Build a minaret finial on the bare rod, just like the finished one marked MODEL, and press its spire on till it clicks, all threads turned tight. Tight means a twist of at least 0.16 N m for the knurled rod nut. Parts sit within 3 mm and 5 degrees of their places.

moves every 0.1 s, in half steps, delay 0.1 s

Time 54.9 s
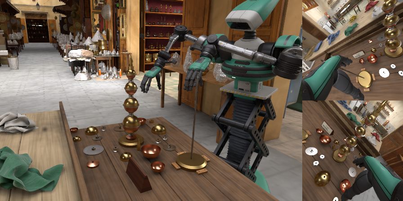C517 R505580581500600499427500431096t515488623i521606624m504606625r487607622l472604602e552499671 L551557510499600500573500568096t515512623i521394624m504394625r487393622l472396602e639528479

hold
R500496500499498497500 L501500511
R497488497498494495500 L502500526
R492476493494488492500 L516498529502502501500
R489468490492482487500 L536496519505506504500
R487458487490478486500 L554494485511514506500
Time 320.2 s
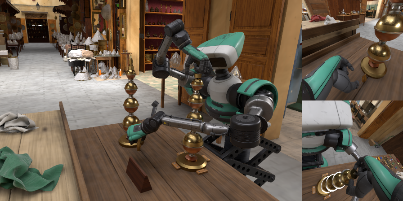C517 R550543482498600500594502466018t517524606i517570608m506544574r490541565l478539560e514543552 L486621500506582557599500490021t515479625i515428625m506457574r490460566l479461560e580576426

R501498501500506500500t501505500i500495500
R500500503500512500500i501495500
R501500501500522500500t500498500i501495500e489494526 Le499500499
R501500501500554500500t500500499i500498498l501500499
R500500503500586500500t500503499i500496498m500500498r500500498l501501498
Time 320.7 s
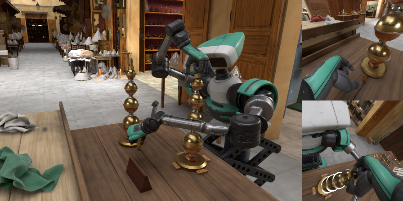C517 R550543482498600501588502453014t517525607i518565608m506544574r490541565l478539560e512542558 L486621500506582557599500490021t515479625i515428625m506457574r490460566l479461560e580576425

R499498504499600501500t501507498i501496497m500500497r500500497l501500497e487464582
R499498504499604501500i501495498m500500497l501500497
R500498503500604500500t501506498i501493497m500500497r500500497l501500497
R501498504500604500500m500500497r500500497e533432552
R501498504499604501500m500500497l500500498
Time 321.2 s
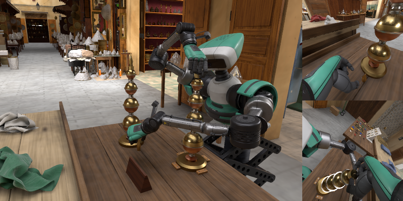C517 R549543482498600502525502403013t517527606i518566608m506544571r490541562l479539556e512533573 L486621500506582557599500490021t515479625i515428625m506457574r490460566l479461560e580576425

R501498504499604501500m500500497r500500497l500500498e538452495
R501498504500604500500e538462470
R503500503500606500500m500500497r500501497l500501498
R503498503500606503500
R503498503500602503500m500500497
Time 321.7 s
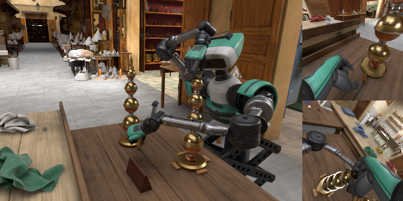C517 R549543483500600501428500431013t517527606i517566608m506544566r491541558l479540553e527516570 L486621500506582557599500490021t515479625i515428625m506457574r490460566l479461560e580576425

R503498503501588501500m500501498r499501499l500501499e569464456
R503498503501568501500
R503498503501538501500
R501498501r500501499l500501499
R501498501500502500500
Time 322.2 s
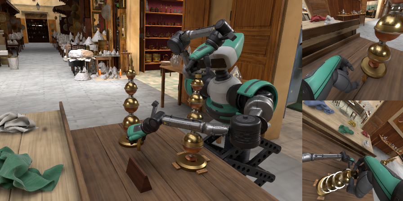C517 R549543483499600501401499483013t517528606i517566608m506545563r490542557l478541552e538510563 L486621500506582557599500490021t515479625i515428625m506457574r490460566l479461560e580576425

hold
hold
R501498501499494501500t500504499i501494498
R503498503499484501500t500501499i500498499
R501498501500450500500t500499500i500501500
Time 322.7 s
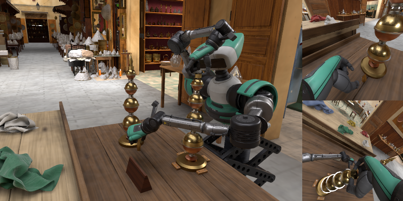C517 R549543483499600500402499481013t518528606i517566608m506545563r490543556l478542551e538510563 L486621500506582557599500490021t515479625i515428625m506457574r490460566l479461560e580576425

R500498500500416500500t500498500i500501500e440528547
R499498501499398499500t499497501i500502500
R499498501499394499500t499497500
R500498500500394500500i500501499e428564528
R501500499500396500500
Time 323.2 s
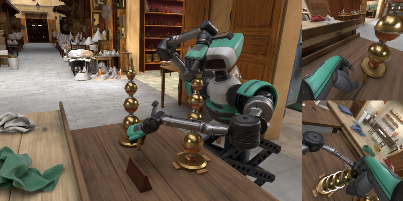C517 R549543483499600501455500411018t517524606i517570608m506545563r490543556l478542551e519523574 L486621500506582557599500490021t515479625i515428625m506457574r490460566l479461560e580576425

R501500499499396499500m500499503r500499502l500499502
R497500497499396499500m500499504r500499504l500498504e457572483
R497500497499394499500m500499505r500499504
R501500499501394499500m500500505r500499504l501499504
R501500499501394499500m500500505r500499505l501499504
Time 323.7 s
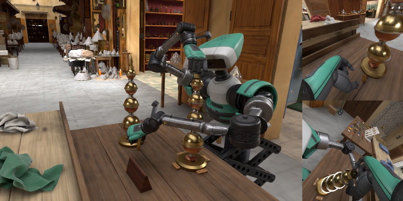C517 R549543482499600500540501408018t517524606i517570608m506543568r490541560l478540554e510538570 L486621500506582557599500490021t515479625i515428625m506457574r490460566l479461560e580576425

R501500499500398500500m500500505r500499505l501499504e515528431
R503500497500412500500r500499503l500500502e524502445
R503500500500432500500r500500502l500500502e527484462 Le500498500
R503500500500460500500
hold
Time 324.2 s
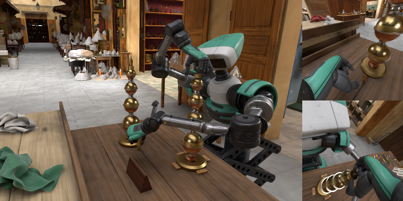C517 R550543482499600500594501465018t517524606i517570608m506543574r490540566l479539560e514543553 L486621500506582557599500490021t515479625i515428625m506457574r490460566l479461560e580576425

hold
hold
R501498501501504501500t500503500i500497500
R500500500500506503500t501505500i501495500
R500500500499512501500
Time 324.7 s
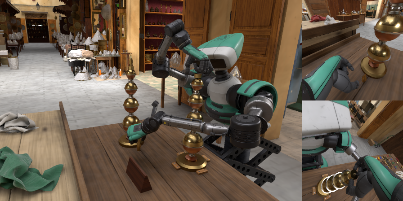C517 R550543482498600500593502464015t517526606i517568608m506543574r490540566l479539560e514543554 L486621500506582557599500490021t515479625i515428625m506457574r490460566l479461560e580576425

R500500500500522500500t500499500i501495500
R499500501500554500500t500499499i500499499e482486550
R500498503500586500500t500502499i500497498m500500498r500500498l500500498
R499498504500600500500t500506498i500496497m500500497r500500497l501500497
R500498503500604500500i501495498m500500497e502452575
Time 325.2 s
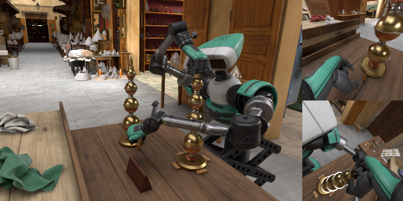C517 R550543482498600501566502425014t517526606i517567607m506544573r490540565l478539559e511540563 L486621500506582557599500490021t515479625i515428625m506457574r490460566l479461560e580576425

R500498503500604500500t501505499i501493498m500500497r500500497l501501497
R500498503499604501500m500500497r500500497e533432555
R500498503499604501500m500500497l500500498
R501500504499604501500t501505498m500500497r500500497l500500498e538452498
R501500504500604500500e528476460
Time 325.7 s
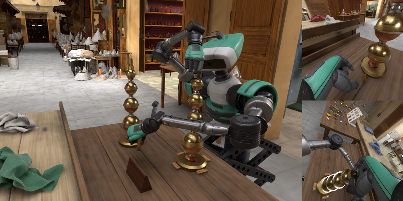C517 R549543482499600501477501403013t517527606i517567608m506544568r490540561l479540555e517524578 L486621500506582557599500490021t515479625i515428625m506457574r490460566l479461560e580576425

R503500503500604500500m500500497r500501497l500501498
R503500503501604501500
R503500503501602501500
R503500503501588501500m500501498r499501499l500501498
R503498503500568503500
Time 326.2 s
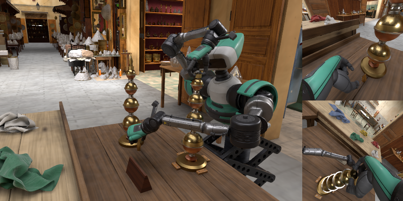C517 R549543483500600500406500467013t518527606i517567608m506544564r490541557l478541552e532513565 L486621500506582557599500490021t515479625i515428625m506457574r490460566l479461560e580576425

R501498501501538501500
R501498501501514501500r500501499
hold
hold
R501500501500494500500t500504499i501495498
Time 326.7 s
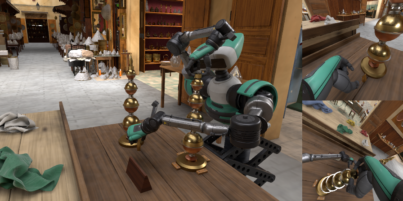C517 R549543483499600501401499484013t518527606i517567608m506545563r490542556l478541551e536512561 L486621500506582557599500490021t515479625i515428625m506457574r490460566l479461560e580576425

R501500501499484499500t500501499i500498499
R501500501499450499500t500499500i500501500
R500500500500416500500t500498500e440528547
R497498500500398500500t499497501i500502500
R499498501499394499500t499497500i500502500
